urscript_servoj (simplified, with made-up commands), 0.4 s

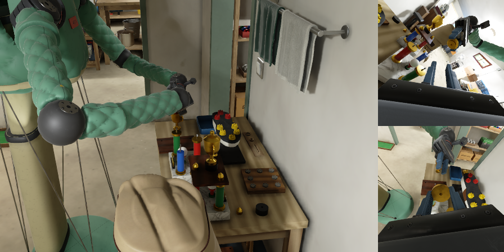R joints 46 67 -72 123 111 -37 -87, 569 -169 306, 3 84 -54, 90 21 37, 40. L joints 21 39 -52 112 116 -39 -34, 568 -36 263, -3 -99 -11, -72 -6 69, 24. Torso joints 946. Base. Camera 549 -1619 980, 4 88 -46, 100 -4 0
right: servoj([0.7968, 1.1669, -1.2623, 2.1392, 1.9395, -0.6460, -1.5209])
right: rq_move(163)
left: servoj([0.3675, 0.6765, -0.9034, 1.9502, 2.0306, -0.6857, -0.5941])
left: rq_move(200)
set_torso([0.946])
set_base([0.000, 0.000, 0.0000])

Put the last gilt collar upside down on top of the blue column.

right: servoj([0.9513, 1.1598, -1.3955, 2.1719, 1.5239, -0.8498, -0.7412])
right: rq_move(186)
left: servoj([0.6427, 0.7769, -1.2068, 2.0246, 1.4231, -0.7409, 0.0112])
set_base([0.000, 0.000, 0.0003])
